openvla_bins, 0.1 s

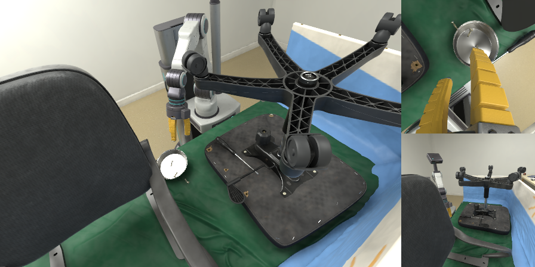R -100 8 860, -3 88 48, -97 9 -23, 60. Camera 1549, -9 -67 -74

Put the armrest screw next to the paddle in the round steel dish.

done
